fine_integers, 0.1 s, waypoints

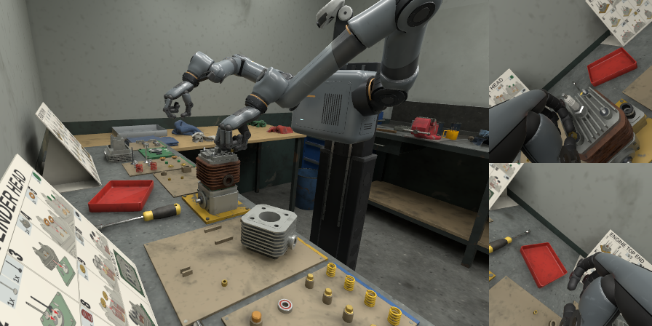R 529 -327 236, -1 0 -100, 100 -10 -1, 9, tips 17 28 107, 26 64 109, 6 43 74, -13 40 67. L 522 -8 179, 0 -1 -100, -98 21 -1, 0, tips 17 -33 107, 25 -55 108, 6 -44 73, -13 -40 66. Base. Camera 977 584 379, -62 -73 -29, -77 64 4
52895,-32746,23597,-23256,-21066,61,910,1743,2829,10727,2556,6449,10873,560,4328,7444,-1310,4022,6662,52209,-800,17925,-19686,24480,-110,0,1749,-3339,10696,2471,-5533,10808,560,-4388,7342,-1312,-4013,6556,0,0,0

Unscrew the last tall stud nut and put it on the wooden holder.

52849,-32791,23630,-23208,-21099,74,993,1752,2742,10729,2565,6444,10877,560,4349,7409,-1320,4021,6609,52141,-796,17980,-20922,23426,-113,0,1794,-3726,10549,2469,-5141,10574,560,-4389,6928,-1314,-4013,6146,3,-1,-5
